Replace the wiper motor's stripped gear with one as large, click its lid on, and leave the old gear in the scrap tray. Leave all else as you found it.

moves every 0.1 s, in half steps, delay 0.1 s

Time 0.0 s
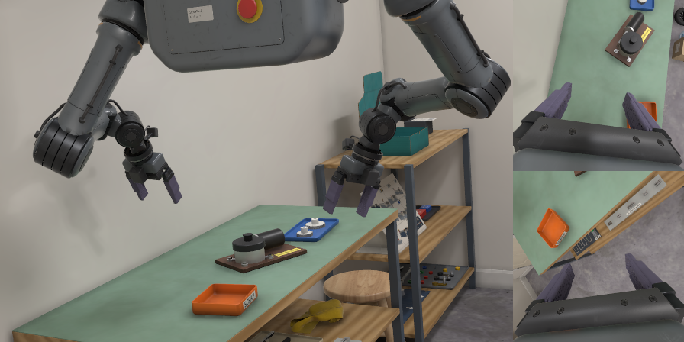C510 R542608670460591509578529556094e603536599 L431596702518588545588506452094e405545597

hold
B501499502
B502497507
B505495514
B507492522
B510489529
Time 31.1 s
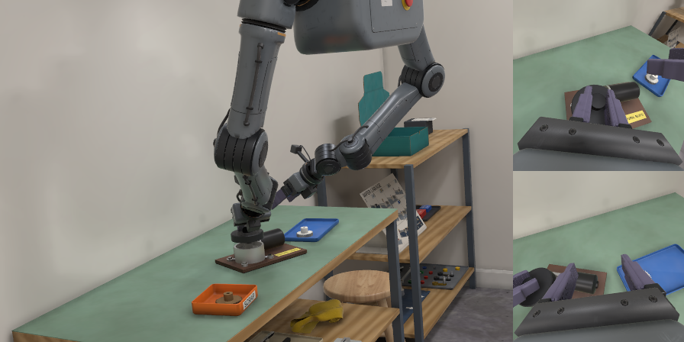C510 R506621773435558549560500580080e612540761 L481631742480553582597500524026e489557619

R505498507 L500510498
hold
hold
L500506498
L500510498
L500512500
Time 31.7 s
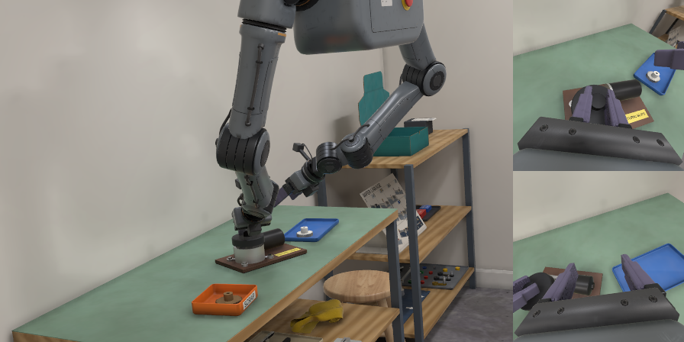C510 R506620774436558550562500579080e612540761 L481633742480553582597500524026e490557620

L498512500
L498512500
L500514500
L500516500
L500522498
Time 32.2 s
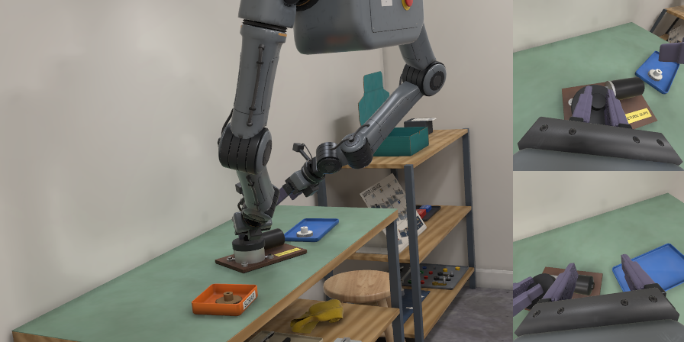C510 R506620774436558550562500579080e612540761 L480635742480552583597500524026e491557622

L500524498
L500526498
hold
hold
L500518498
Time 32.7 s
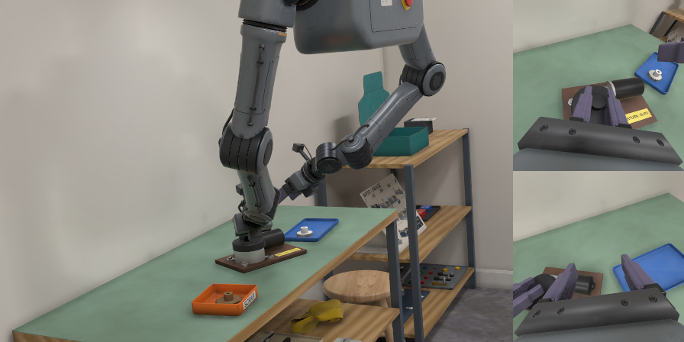C510 R506621774436558550562500579080e612540761 L481635742479551584597500524026e491557622

L500508498
L500502500
L500498500
hold
hold
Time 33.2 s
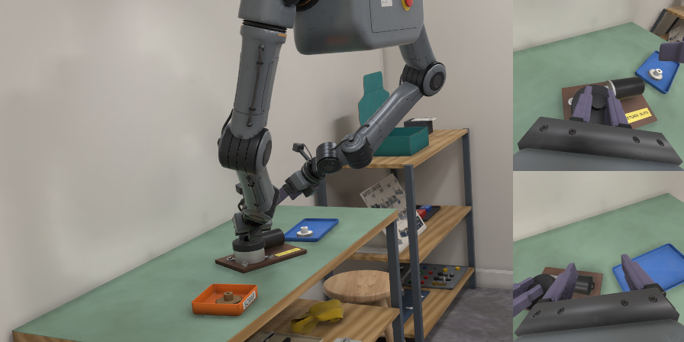C510 R506620774436558550562500579080e612540762 L481635742480553583597500524026e490557621

L500498500500500500518
hold
hold
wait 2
L500500498
L500500498
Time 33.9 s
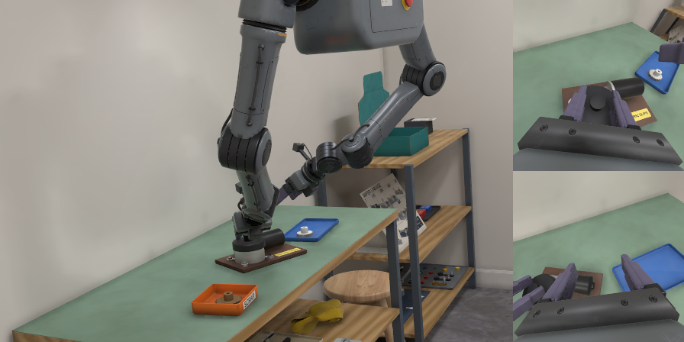C510 R506620774436558550562500579080e612540761 L480635742480553583597500524044e490557621

L501492496
L502480489500500500510
L505464475e493500454
L509450462498500500513
L514446443
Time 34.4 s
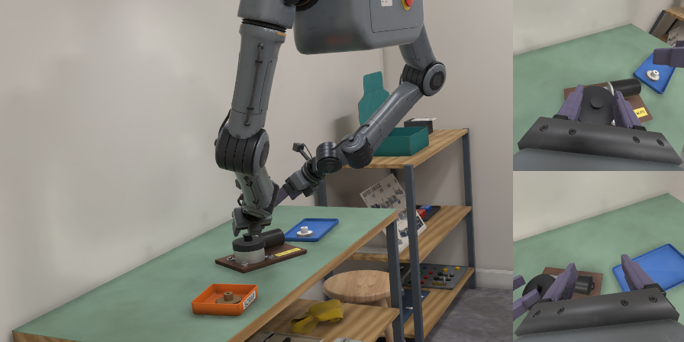C510 R506620774436558550562500579080e612540761 L481629738480553582597500524060e488557612

L517446430500500500510
L517452428
L515460440502500500503
L511472459
L507484474
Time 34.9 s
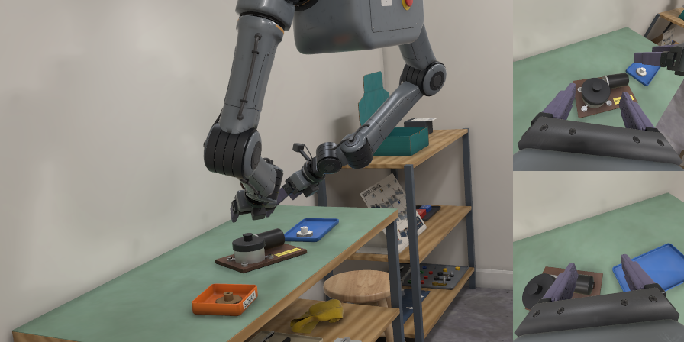C510 R506620774436558550562500579080e612540761 L486616721480553582597500524080e485553593

L504492489
hold
hold
hold
hold
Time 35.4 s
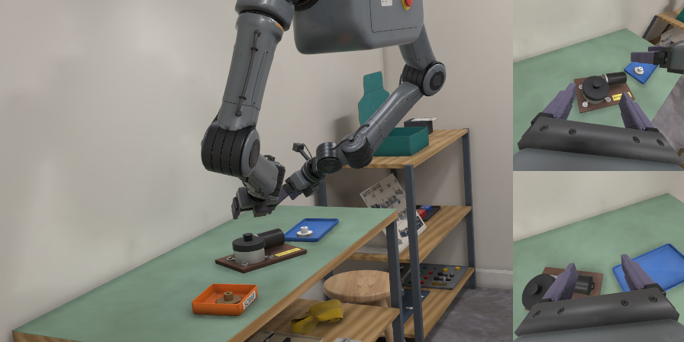C510 R506620774436558550562500579080e612540761 L486614719480553582597500524080e485552591

hold
hold
hold
hold
hold
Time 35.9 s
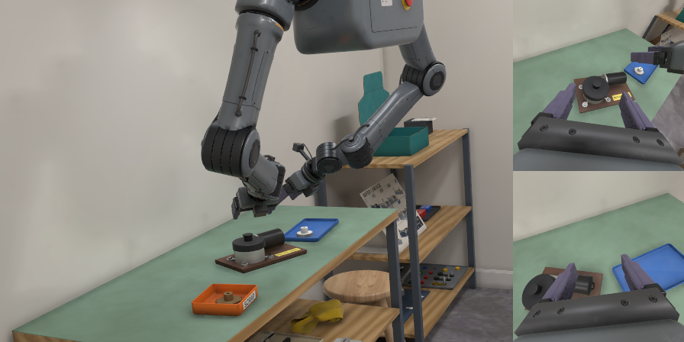C510 R506620774436558550562500579080e612540761 L486614719480553582597500524080e485553591

done
